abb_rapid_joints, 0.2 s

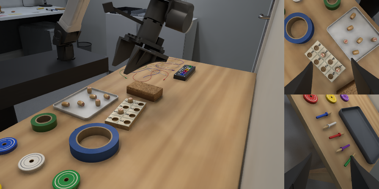R joints -54 13 139 32 39 52, 310 -379 76, 60 49 -63, 80 -43 43, 75. L joints -4 34 77 79 67 60, 426 227 139, -12 -40 -91, -92 38 -4, 75. Camera 819 -193 347, -53 71 -46, 79 62 4
T_ROB_R: MoveAbsJ [-53.7,13.4,138.7,31.6,38.9,51.9], vmax, fine, tool0;
T_ROB_R: g_MoveTo 75.0;
T_ROB_L: MoveAbsJ [-4.4,33.6,77.1,78.7,67.4,60.4], vmax, fine, tool0;
T_ROB_L: g_MoveTo 75.0;

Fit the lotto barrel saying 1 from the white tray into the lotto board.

Stop;
